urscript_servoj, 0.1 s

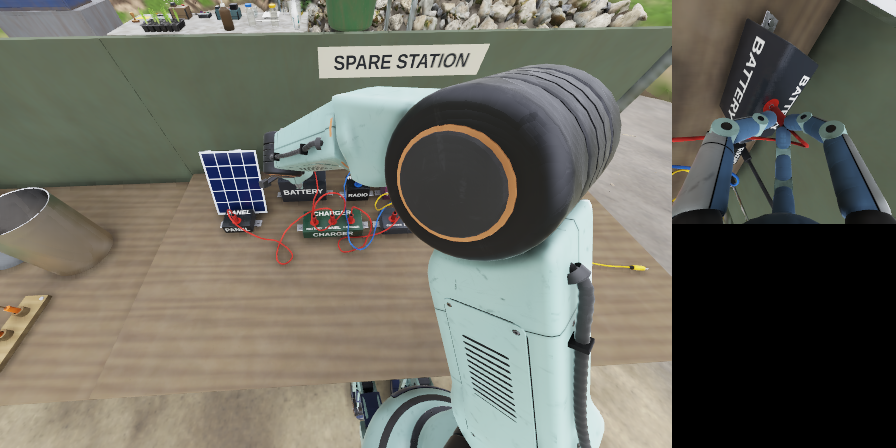R joints -35 22 94 -66 31 85, 585 286 134, 70 -1 -72, 72 0 70, 9, tips 0 -18 147, 9 4 145, -8 4 144. Torso joints 141. Base. Head -3 54. Camera 57 206 582, 58 -3 -81, -5 -100 0
servoj([-0.6081, 0.3862, 1.6421, -1.1578, 0.5479, 1.4760])
rq_move(240)
set_thumb([0.000, -0.018, 0.147])
set_index([0.009, 0.004, 0.145])
set_middle([-0.008, 0.004, 0.144])
set_torso([0.141])
set_base([0.000, 0.000, 0.0000])
set_head([-0.0502, 0.9492])

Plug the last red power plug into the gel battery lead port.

servoj([-0.6078, 0.3920, 1.6394, -1.1564, 0.5475, 1.4749])
rq_move(255)
set_thumb([0.000, -0.018, 0.146])
set_index([-0.002, 0.002, 0.139])
set_middle([0.002, 0.001, 0.139])
set_head([-0.0517, 0.9469])
